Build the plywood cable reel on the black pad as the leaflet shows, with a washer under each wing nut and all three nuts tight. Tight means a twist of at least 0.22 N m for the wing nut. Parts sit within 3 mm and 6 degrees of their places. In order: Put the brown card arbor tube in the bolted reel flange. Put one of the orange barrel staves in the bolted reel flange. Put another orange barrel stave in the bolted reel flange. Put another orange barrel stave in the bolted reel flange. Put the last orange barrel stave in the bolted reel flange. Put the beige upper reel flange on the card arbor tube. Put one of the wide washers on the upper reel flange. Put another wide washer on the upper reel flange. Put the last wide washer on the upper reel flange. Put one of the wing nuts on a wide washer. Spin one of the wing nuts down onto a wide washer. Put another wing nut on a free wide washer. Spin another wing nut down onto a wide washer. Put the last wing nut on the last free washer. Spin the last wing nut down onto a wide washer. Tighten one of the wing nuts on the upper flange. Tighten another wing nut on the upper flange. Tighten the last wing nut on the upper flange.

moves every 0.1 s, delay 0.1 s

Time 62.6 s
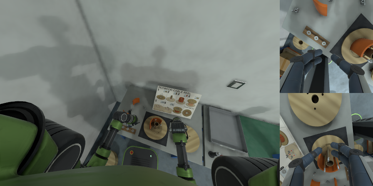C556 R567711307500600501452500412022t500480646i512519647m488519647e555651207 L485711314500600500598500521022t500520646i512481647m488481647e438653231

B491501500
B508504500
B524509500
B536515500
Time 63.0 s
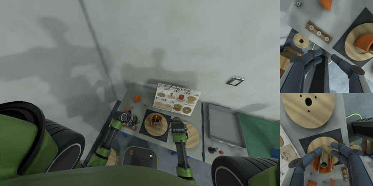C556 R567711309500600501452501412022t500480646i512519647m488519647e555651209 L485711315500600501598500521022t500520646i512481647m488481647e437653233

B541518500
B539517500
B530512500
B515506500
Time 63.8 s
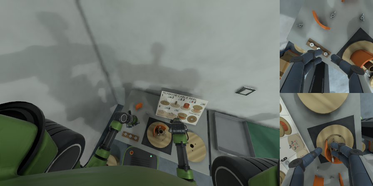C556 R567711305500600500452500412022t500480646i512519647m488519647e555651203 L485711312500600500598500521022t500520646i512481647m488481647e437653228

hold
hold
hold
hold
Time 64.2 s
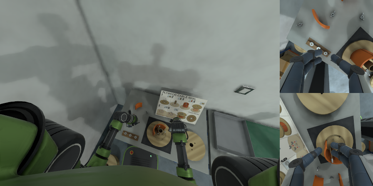C556 R567711306500600500452500412022t500480646i512519647m488519647e555651205 L485711313500600500598500521022t500520646i512481647m488481647e437653229

hold
R506497492500503500500t500498500i500502500m500502500 L496499502500497500500t500501500i500499500m500499500
R513496489500507500500t500489500i500510500m500510500 L491501511500493500500
R525496482500512500500t500481500i500518500m500519500 L481505524500487500500
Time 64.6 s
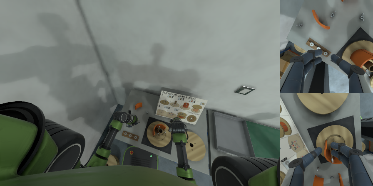C556 R567711306500600500451500413022t500480646i512519647m488519647e554651205 L485711314500600500598500521022t500520646i512481647m488481647e437653230

R535497474499518499500t500475500i500525500m500525500 L473510534500481500500
R545497466492523493500t500473500i500528500m500528500 L466516542501475501500
R551498461484526487500t500472499i500529499m500528499 L462520546501472501500
R555498458477528479500t500478499i500523499m500523499 L464525543501474501500
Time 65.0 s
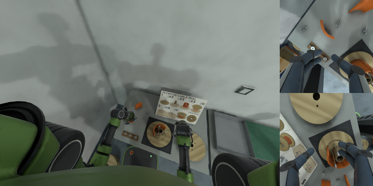C556 R577710299501600498437499422071t500455646i512543647m488543648e549650202 L478714323500600500592500539024t500521646i512480647m488480647e442654232

R558499457473529475500 L470529536501478501500
R559498457475529473500 L480529524501485501500
R559497456480528474500 L489524513
R559497455487528476500t500499500 L495516505
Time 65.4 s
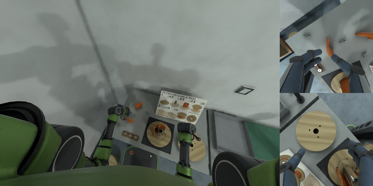C556 R596710285519594470416499446114t500434645i512565647m488565647e548652209 L468723335500600500579500561024t500521646i512480647m488480647e446656239

R560497453494527479500
R560497452503527484500
R560497452511526490500
R555497455520524498500
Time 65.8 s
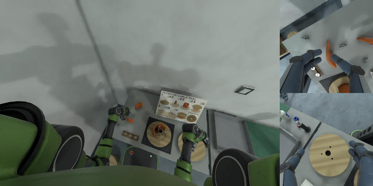C556 R615709270527585455405516474116t500433645i512566646m488566647e544653215 L467727337499600501577500563024t500521646i512480647m488480647e446656241

R550498459528522505500
R543498464535520512500
R538499468538517516500
R531500475531513512500
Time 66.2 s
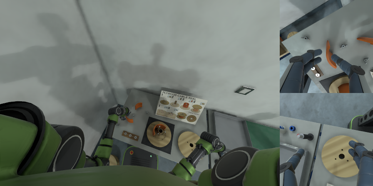C556 R631710257512596473401514504116t500433645i512566646m488566647e536654224 L467727337499600501577500563024t500521646i512480647m488480647e446656241

R523503482519509506500
R514504489
R507504494503503500500
hold
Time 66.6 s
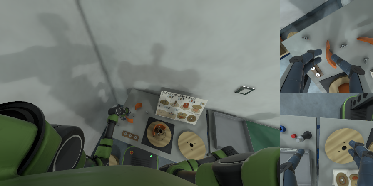C556 R639711251500600500402500518116t500433645i512566646m488566647e538655234 L466727337499600501577500563024t500521646i512480647m488480647e445656241

hold
hold
hold
hold
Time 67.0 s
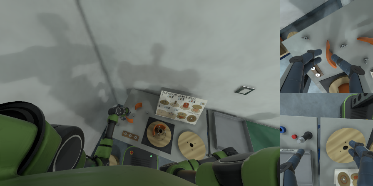C556 R640711251500600500402500519116t500433645i512566646m488566647e539655234 L467727337499600501577500563024t500521646i512480647m488480647e446656240

R499499500
R499499501
hold
R499500500
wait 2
L500505500
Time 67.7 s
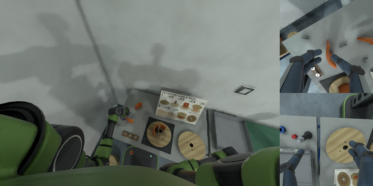C556 R640711251500600500402500519116t500433645i512566646m488566647e539655234 L467727337499600501577500563024t500521646i512480647m488480647e446656241

L500511501499500499500
L500516501
L500517500
L500516500
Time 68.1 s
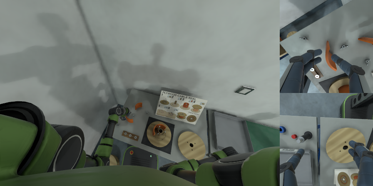C556 R640711251500600500402500519116t500433645i512566646m488566647e539655234 L467730337500600500577500563024t500521646i512480647m488480647e446656242

L499513499
L499509499
hold
hold
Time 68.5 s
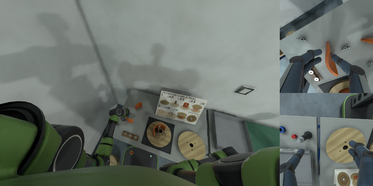C556 R640711251500600500402500519116t500433645i512566646m488566647e539655234 L467734337500600500577500563024t500521646i512480647m488480647e446656243

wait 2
Lt500495500i500506500m500505500
hold
Lt500495500i500506500m500505500
Lt500495500i500506500m500506500
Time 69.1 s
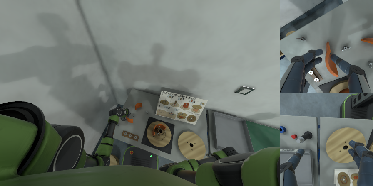C556 R640711251500600500402500519116t500433645i512566646m488566647e539655234 L467735337500600500577500563017t500518646i512484647m488483647e446656243

Lt500495500i500506500m500505500
Lt500495500i500506500m500506500
Lt500495500i500506500m500506500
Lt500499500i500503500m500506500
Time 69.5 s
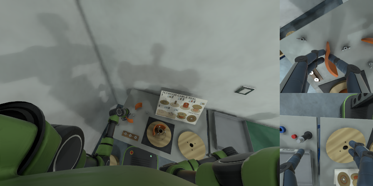C556 R640711251500600500402500519116t500433645i512566646m488566647e539655234 L467735337500600500577500563005t500512646i512490647m488490647e446656243

Lt500498499i500503499m500502499
Lt500494497i500505497m500503498
Lt500490496i500507497m500505497
Lt500488495i500508496m500507497
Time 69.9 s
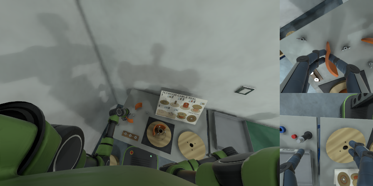C556 R640711251500600500402500519116t500433645i512566646m488566647e539655234 L467735337500600500577500563003t500512646i512492647m488491647e446656243

L500494499t500489496
L500485499t500490496m500508497
L500470499
L500454499
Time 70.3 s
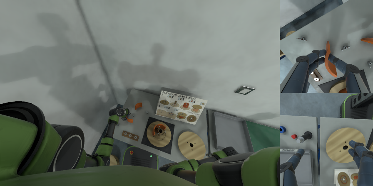C556 R640711251500600500402500519116t500433645i512566646m488566647e539655234 L467732337500600500577500563002t500511645i512492647m488491647e446656242

L500439499
L500428498
L505426496500506500500
L513431492500518500500
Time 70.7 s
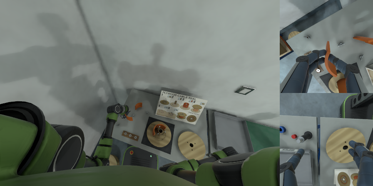C556 R640711251500600500402500519116t500433645i512566646m488566647e539655234 L467716337500600500577500563002t500511645i512492647m488491647e446656240

L523445488499530500500
L531463485499540500500
L536478483499546500500
L538489482499549499500
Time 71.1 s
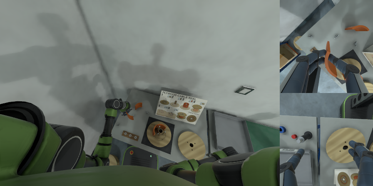C556 R640711251500600500402500519116t500433645i512566646m488566647e539655234 L473697334500600500591500541002t500511645i512492647m488491647e445656243

L539495482499551499500
L540499481499552499500
L541499481500552498500
L541500481500551498500
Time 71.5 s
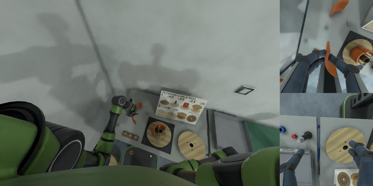C556 R640711251500600500402500519116t500433645i512566646m488566647e539655234 L487694328499600500598501480002t500511645i512492647m488491647e446657251

L540500481503548497500
L540500480506544494500
L539500480510541492500
L539500479513538491500
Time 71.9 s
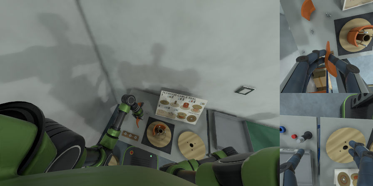C556 R640711251500600500402500519116t500433645i512566646m488566647e538655234 L498694323502600503579500438002t500511645i512492647m488491647e447657255

L538500479515538490500
L538500479517538491500
L538500479518540492500
L538500479520541493500
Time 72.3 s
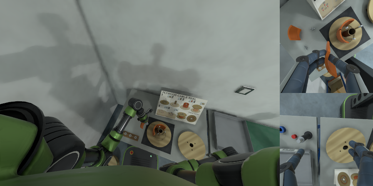C556 R640711251500600500402500519116t500433645i512566646m488566647e539655234 L511695317516598515546506411002t500511645i512492647m488491647e446657254

L538500480522544494500
L537500480524547495500
L537500480526549498500
L536500480527551500500
